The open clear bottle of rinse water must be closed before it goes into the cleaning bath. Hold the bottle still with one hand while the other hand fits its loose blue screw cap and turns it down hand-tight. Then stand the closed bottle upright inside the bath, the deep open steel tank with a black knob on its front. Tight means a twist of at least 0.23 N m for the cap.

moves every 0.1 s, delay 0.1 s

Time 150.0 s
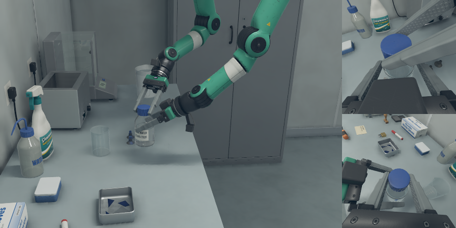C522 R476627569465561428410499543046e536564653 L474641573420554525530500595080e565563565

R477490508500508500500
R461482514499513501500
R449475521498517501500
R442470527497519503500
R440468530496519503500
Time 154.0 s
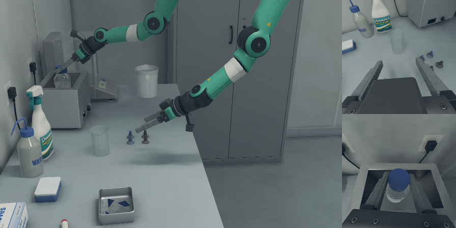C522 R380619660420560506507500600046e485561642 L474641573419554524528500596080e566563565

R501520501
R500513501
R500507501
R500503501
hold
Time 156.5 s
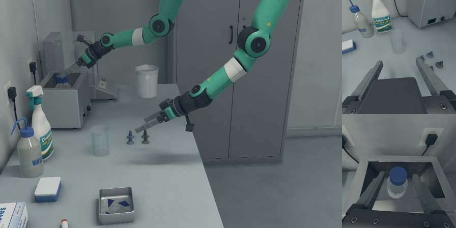C522 R387620659419558506507500600066e493564641 L474641573419554524528500596080e565563565

R523472498500500504500
R513482499
hold
hold
hold
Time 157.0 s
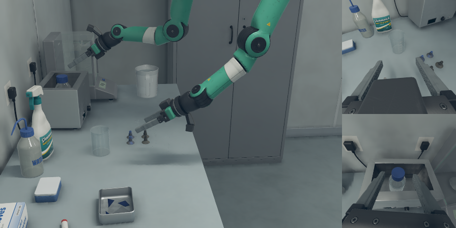C522 R395609659416554506507500600066e505568638 L474641573419554524528500596080e565563565

R501500500
hold
hold
hold
hold
hold
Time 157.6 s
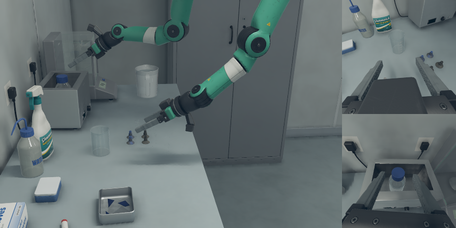C522 R395609659416554506507500600066e505568638 L474641573419554524528500596080e566563565

hold
hold
hold
hold
hold
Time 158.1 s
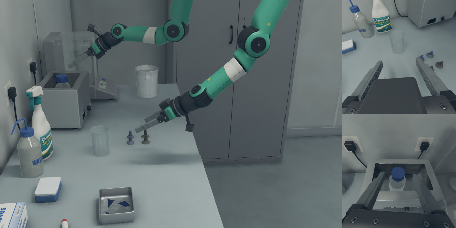C522 R395609659416554506507500600066e505568638 L474641573419554524528500596080e565563565

done
